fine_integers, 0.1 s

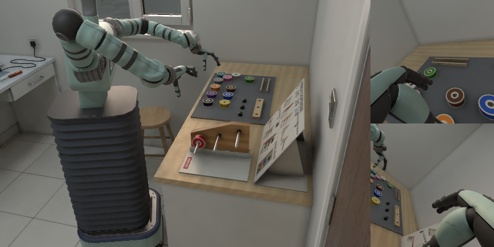R 397 -303 340, 35 36 -87, 61 61 50, 81, tips 13 -10 103, 18 89 104, 3 90 105. L 566 316 160, 25 -36 -90, -86 -51 -4, 81, tips 13 9 104, 18 -88 105, 3 -88 105. Base. Camera 352 -1499 875, 2 86 -51, 100 -6 -5
39725,-30280,33959,10961,26391,7117,8060,1265,-1044,10327,1777,8905,10425,342,8966,10526,56647,31596,15983,25061,-14354,6054,8060,1283,949,10359,1771,-8811,10459,345,-8835,10505,0,0,0

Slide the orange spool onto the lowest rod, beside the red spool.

39732,-30263,33954,10968,26391,7128,8060,1258,-1031,10331,1785,8896,10429,337,8961,10529,56917,33888,12014,24442,-13198,7627,8006,1288,965,10361,1771,-8833,10463,347,-8854,10503,0,18,3
